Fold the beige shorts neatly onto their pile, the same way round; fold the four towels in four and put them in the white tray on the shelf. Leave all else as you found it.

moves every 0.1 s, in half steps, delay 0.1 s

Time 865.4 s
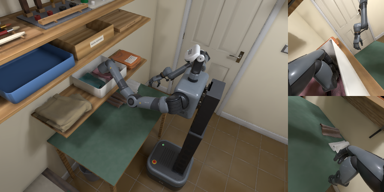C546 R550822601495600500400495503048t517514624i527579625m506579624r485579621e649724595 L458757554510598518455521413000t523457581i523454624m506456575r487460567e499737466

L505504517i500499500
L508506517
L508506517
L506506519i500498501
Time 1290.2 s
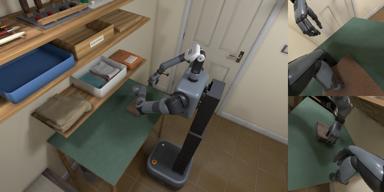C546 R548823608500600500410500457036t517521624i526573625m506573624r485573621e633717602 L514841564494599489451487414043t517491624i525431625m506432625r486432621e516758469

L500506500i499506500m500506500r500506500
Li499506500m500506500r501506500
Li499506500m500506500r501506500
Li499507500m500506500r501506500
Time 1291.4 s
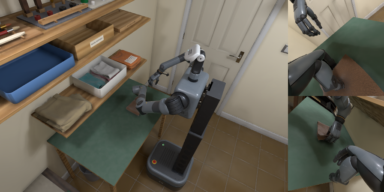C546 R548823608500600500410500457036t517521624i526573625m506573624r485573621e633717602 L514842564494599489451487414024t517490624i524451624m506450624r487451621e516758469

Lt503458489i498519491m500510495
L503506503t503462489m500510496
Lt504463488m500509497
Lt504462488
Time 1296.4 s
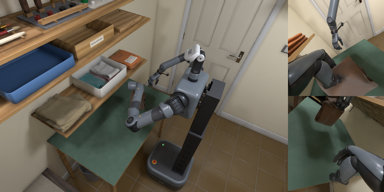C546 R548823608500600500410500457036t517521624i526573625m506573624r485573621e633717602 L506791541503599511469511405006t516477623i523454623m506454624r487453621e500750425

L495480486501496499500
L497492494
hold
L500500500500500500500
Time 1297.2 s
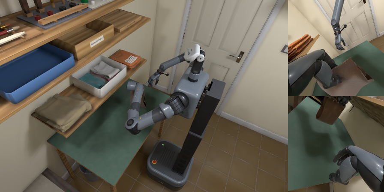C546 R548823608500600500410500457036t517521624i526573625m506573624r485573621e633717602 L505786537504599513473514405006t515476623i523454623m506454624r487453621e500749420

hold
hold
hold
hold
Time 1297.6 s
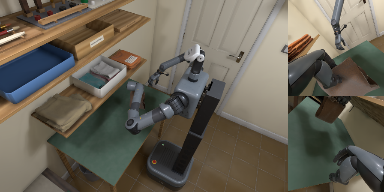C546 R548823608500600500410500457036t517521624i526573625m506573624r485573621e633717602 L505787537504599513473514405006t515476623i523454623m506454624r487453621e500749420

hold
hold
hold
hold
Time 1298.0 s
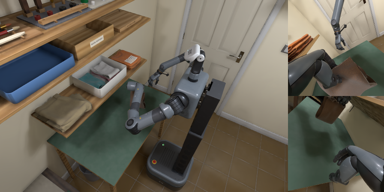C546 R548823608500600500410500457036t517521624i526573625m506573624r485573621e633717602 L505787537504599513473514405006t515476623i523454623m506454624r487453621e500749420

hold
hold
hold
hold
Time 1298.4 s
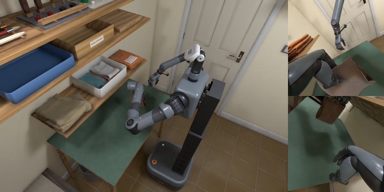C546 R548823608500600500410500457036t517521624i526573625m506573624r485573621e633717602 L505787537504599513473514405006t515476623i523454623m506454624r487453621e500749420

hold
hold
hold
hold
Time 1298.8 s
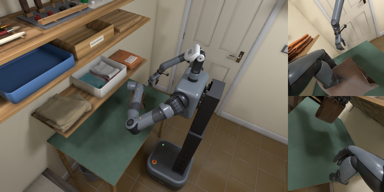C546 R548823608500600500410500457036t517521624i526573625m506573624r485573621e633717602 L505787537504599513473514405006t515476623i523454624m506454624r487453621e500749420

hold
hold
L499478499507490499500
L497458494513480499500
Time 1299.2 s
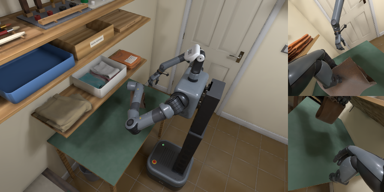C546 R548823608500600500410500457036t517521624i526573625m506573624r485573621e633717602 L505787537504599513473514405006t515476623i523454624m506454624r487453621e500749420

L496452490516478499500
L496452490516478499500
L495452491514478498500
L493452493514478498500t506464487
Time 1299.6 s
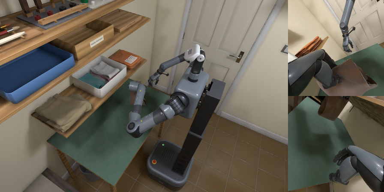C546 R548823608500600500410500457036t517521624i526573625m506573624r485573621e633717602 L504777536502597524488524404006t515476623i523454624m506453624r487453621e503750414

L495452494516478499500
L493452493516478499500
L493452490514480500500
L493450490516480502500
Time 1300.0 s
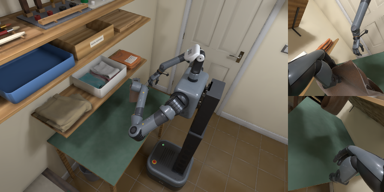C546 R548823608500600500410500457036t517521624i526573625m506573624r485573621e633717602 L502766535498594534504535406006t514475623i523453624m506453625r487453621e506753409

L492450491514478503500
L490450493514478503500
L490450493515478505500
L489450491515478505500t507465487
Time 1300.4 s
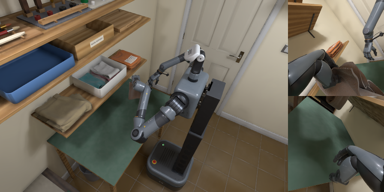C546 R548823608500600500410500457036t517521624i526573625m506573624r485573621e633717602 L500755533490590544518545412006t513475623i523454624m506452625r487452621e510757408

L488448490515478505500
L485450490515480505500
L485450490514480506500
L485450490514478506500
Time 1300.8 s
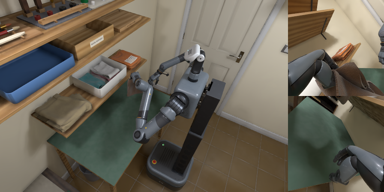C546 R548823608500600500410500457036t517521624i526573625m506573624r485573621e633717602 L497744532480584551529555422006t513475623i523454624m506452625r487452621e514762409

L485452490515478505500
L483452488515480505500
L481452488511482506500
L479452487510484507500
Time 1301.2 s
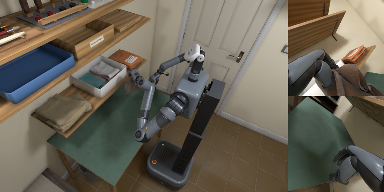C546 R548823608500600500410500457036t517521624i526573625m506573624r485573621e633717602 L493734529468577556538564433005t512474623i523454624m506451625r487452621e515765413

L476452486510484507500
L476450486510486507500
L475450485507486507500
L474452484507484507500
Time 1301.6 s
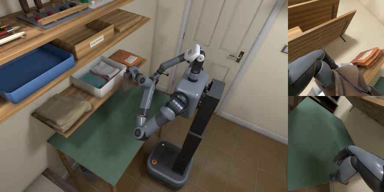C546 R548823608500600500410500457036t517521624i526573625m506573624r485573621e633717602 L488723527458571557542571443005t512474623i523454624m506451625r487452621e513765417

L472454482510484507500
L471454481510486507500
L470456479510486507500
L470460479510486507500
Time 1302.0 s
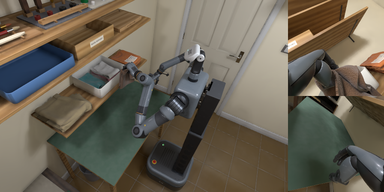C546 R548823608500600500410500457036t517521624i526573625m506573624r485573621e633717602 L481712523448565556544576452005t512474623i523454624m506451626r487452621e511763420

L468464478507486507500
L468466478507486507500
L467470473505488506500e493490493
L466472472504492504500e493488487
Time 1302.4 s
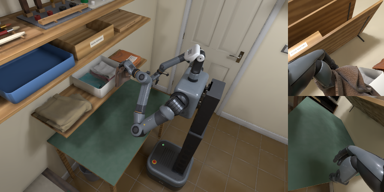C546 R548823608500600500410500457036t517521624i526573625m506573624r485573621e633717602 L474704518440559553544581461005t511474623i523454624m506451626r487452621e509761421

L466474469504492504500e495488486
L464474468504492504500
L463476466503492503500
L459480465503492503500
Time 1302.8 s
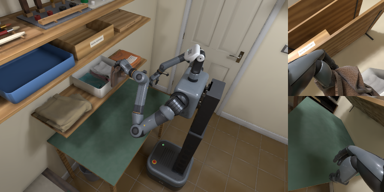C546 R548823608500600500410500457036t517521624i526573625m506573624r485573621e633717602 L466698511435556551544583466005t511474623i523454624m506451626r487452621e508759418

L459482462503492503500
L463484463504492504500
L475490477503494503500
hold
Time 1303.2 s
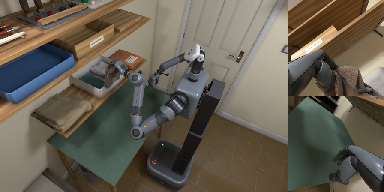C546 R548823608500600500410500457036t517521624i526573625m506573624r485573621e633717602 L458694503431553549544585470005t511474623i523454624m506450626r487452622e508758415

hold
hold
hold
hold
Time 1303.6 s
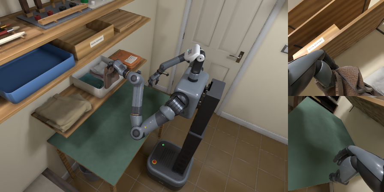C546 R548823608500600500410500457036t517521624i526573625m506573624r485573621e633717602 L456694502430553548544585471005t511474623i523454624m506450626r487452622e508758415

L501498499
L503498500
hold
hold
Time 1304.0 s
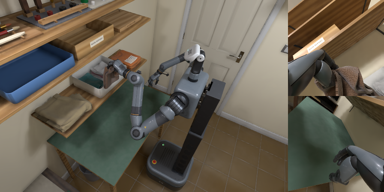C546 R548823608500600500410500457036t517521624i526573625m506573624r485573621e633717602 L456694502430553548544585471005t511474623i523454624m506450626r487452622e508758415

hold
hold
hold
hold
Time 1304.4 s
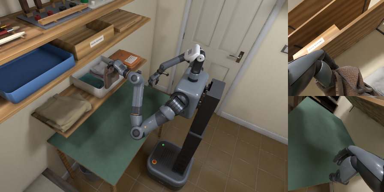C546 R548823608500600500410500457036t517521624i526573625m506573624r485573621e633717602 L457694502430553548544585471005t511474623i523454624m506450626r487452622e508758415

hold
hold
hold
L486494502
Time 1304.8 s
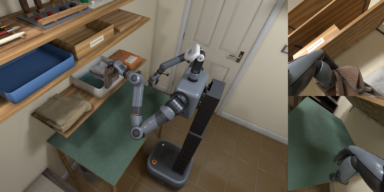C546 R548823608500600500410500457036t517521624i526573625m506573624r485573621e633717602 L457694503430553548544585471005t511474623i523454624m506450626r487452622e508758415

L473488506500498503500
L467486509501498504500
L467488512501498504500
L467492512
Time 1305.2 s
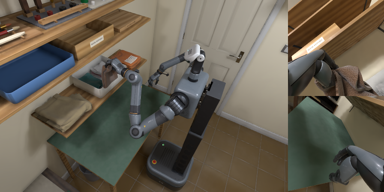C546 R548823608500600500410500457036t517521624i526573625m506573624r485573621e633717602 L452692504429552548543586471005t511474623i523454624m506450626r487452622e506757416

L468496513501500501500
L467496514
L467498514
L467500514
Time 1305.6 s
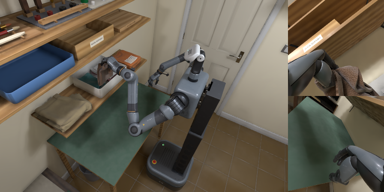C546 R548823608500600500410500457036t517521624i526573625m506573624r485573621e633717602 L445690506428551548542586472005t511473623i523454624m506450626r487452622e504755419

L468498516
L467498517
L465500519500500500500e487484512
L464502520499500499500
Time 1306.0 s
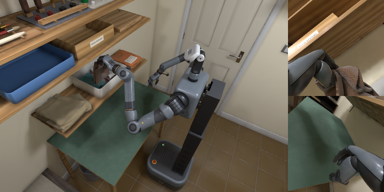C546 R548823608500600500410500457036t517521624i526573625m506573624r485573621e633717602 L437690510428551548542586472005t511473623i523454624m506450626r487452622e502753423

L464502520497500497500
L471504516497500497500
L480506511497500494500
L490514507493500490500
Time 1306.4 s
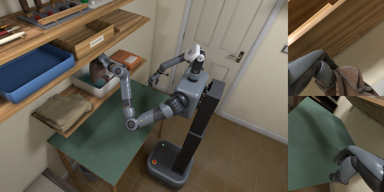C546 R548823608500600500410500457036t517521624i526573625m506573624r485573621e633717602 L430691514429553547544585470005t511474623i523454624m506450626r487452622e499750425

L496520501489498485500
L499526501489500483500
L499526501489500483500
L500524500486500483500
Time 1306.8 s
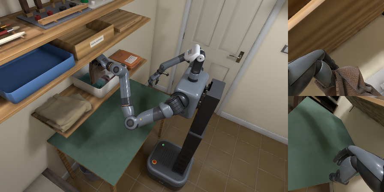C546 R548823608500600500410500457036t517521624i526573625m506573624r485573621e633717602 L428696515435563543552578465005t511474623i523454623m506451626r487452622e498747426

L501522499486500483500
L504520496488500481500
L507518496489500483500
L506510497493500490500
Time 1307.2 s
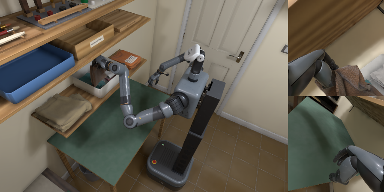C546 R548823608500600500410500457036t517521624i526573625m506573624r485573621e633717602 L429701515444574537562567459005t511474623i523454623m506451625r487452621e496744426

hold
hold
hold
hold
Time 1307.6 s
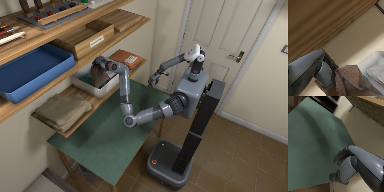C546 R548823608500600500410500457036t517521624i526573625m506573624r485573621e633717602 L430703514447578535564563457005t511474623i523454623m506451625r487452621e495743426

hold
hold
hold
hold
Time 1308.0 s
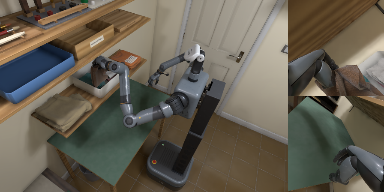C546 R548823608500600500410500457036t517521624i526573625m506573624r485573621e633717602 L430703514447578535564563457005t511474623i523454623m506451625r487452621e495743426

L500500500499498499500
hold
L500500500500500500500
hold
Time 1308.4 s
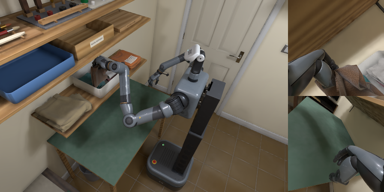C546 R548823608500600500410500457036t517521624i526573625m506573624r485573621e633717602 L430703514448578534565563457005t511474623i523454623m506451625r487452621e495742426

hold
hold
hold
hold
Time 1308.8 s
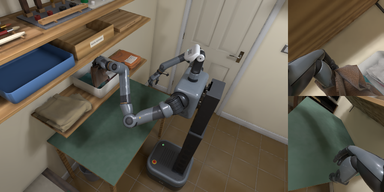C546 R548823608500600500410500457036t517521624i526573625m506573624r485573621e633717602 L430703514447578535565563457005t511474623i523454623m506451625r487452621e495743426

hold
hold
hold
hold
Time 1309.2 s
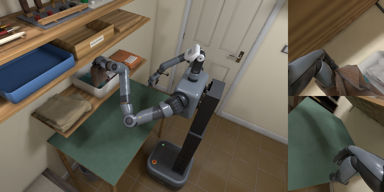C546 R548823608500600500410500457036t517521624i526573625m506573624r485573621e633717602 L430703514447578535565563457005t511474623i523454623m506451625r487452621e495743426

hold
hold
hold
hold
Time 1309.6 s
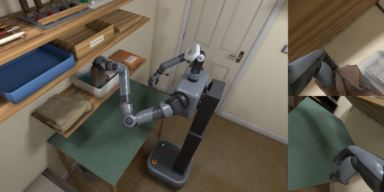C546 R548823608500600500410500457036t517521624i526573625m506573624r485573621e633717602 L430703514447578535565563457005t511474623i523454623m506451625r487452621e495743426

hold
hold
hold
hold
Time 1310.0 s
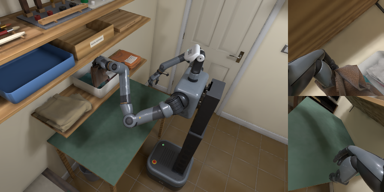C546 R548823608500600500410500457036t517521624i526573625m506573624r485573621e633717602 L430703514447578535565563457005t511474623i523454623m506451625r487452621e495743426

hold
hold
hold
L499512501496500493500
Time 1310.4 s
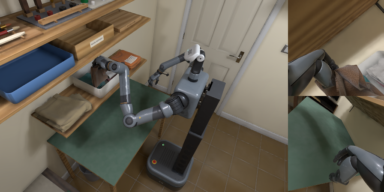C546 R548823608500600500410500457036t517521624i526573625m506573624r485573621e633717602 L430703514447578535565563457005t511474623i523454623m506451625r487452621e495743426

L496526501492498488500
L494532503491498487500
L493534504492500486500
L491532505492500486500
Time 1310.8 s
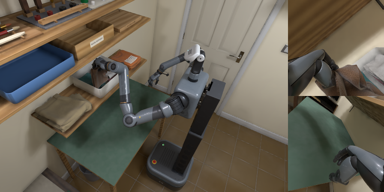C546 R548823608500600500410500457036t517521624i526573625m506573624r485573621e633717602 L429708515452582531569557455005t511474623i523454623m506451625r487452621e495742427

L487528507491500487500
L484524509493498490500
L481522512495498494500
L477520513496498496500
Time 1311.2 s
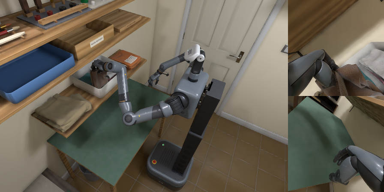C546 R548823608500600500410500457036t517521624i526573625m506573624r485573621e633717602 L426714516460588526574547452005t511474623i523454623m506451625r487452621e494741429

L473518515499498496500
L473518515499498496500
L475520515497498497500
L475518515497498497500
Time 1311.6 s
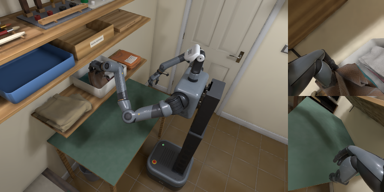C546 R548823608500600500410500457036t517521624i526573625m506573624r485573621e633717602 L421719519463590523576544452005t511474623i523454623m506451625r487452621e493740433

L477520513497498497500
L477520513497500497500
L476520512497500497500
L476520512500498497500
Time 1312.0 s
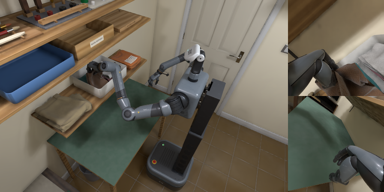C546 R548823608500600500410500457036t517521624i526573625m506573624r485573621e633717602 L416723522465591521577541452005t511474623i523454623m506451625r487452621e493738437

L477522513500498497500
L480522513497498497500
L478522512
L478524512499498499500
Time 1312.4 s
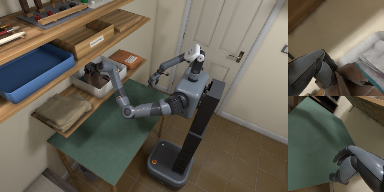C546 R548823608500600500410500457036t517521624i526573625m506573624r485573621e633717602 L411728525467592520579539452005t511474623i523454623m506451625r487452621e492737440

L478524512500498497500
L478522512
L480524511499498499500
L481526512497498497500
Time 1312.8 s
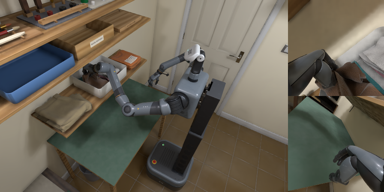C546 R548823608500600500410500457036t517521624i526573625m506573624r485573621e633717602 L406733527468593519580537453005t511474623i523454623m506451625r487452621e492736444

L481524512
L480522511497498497500
L480526511
L480526511499498496500
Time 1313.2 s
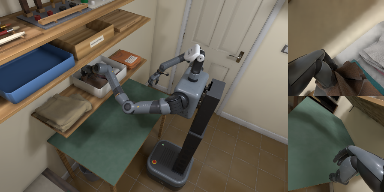C546 R548823608500600500410500457036t517521624i526573625m506573624r485573621e633717602 L402739530470594517581534453005t511474623i523455623m506451625r487452621e493735448

L481524509499498496500
L490514507
hold
hold
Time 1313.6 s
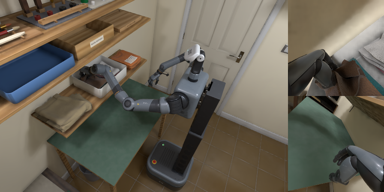C546 R548823608500600500410500457036t517521624i526573625m506573624r485573621e633717602 L398744532472595516582532453005t511474623i523455623m506451625r487452621e493733452

hold
hold
hold
L499502499
hold
